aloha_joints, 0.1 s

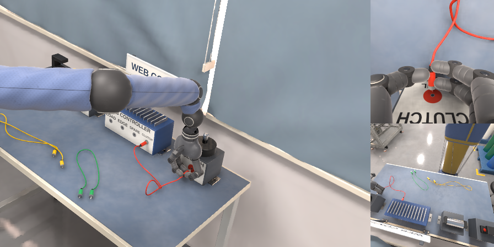R joints 98 46 -123 65 -65 15 18, 907 -578 865, 4 0 -100, -6 100 0, 4, tips 0 -16 158, 15 7 161, -15 14 160. Torso joints 728. Camera -152 -1418 1925, 66 54 -52, 69 -71 13
[1.714, 0.796, -2.145, 1.132, -1.139, 0.270, 0.319, 0.02, 0.000, -0.016, 0.158, 0.015, 0.007, 0.161, -0.015, 0.014, 0.160, 0.728]

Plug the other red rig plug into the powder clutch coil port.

[1.708, 0.800, -2.134, 1.134, -1.117, 0.253, 0.332, 0.00, 0.000, 0.000, 0.149, 0.015, -0.008, 0.152, -0.015, 0.001, 0.153, 0.728]
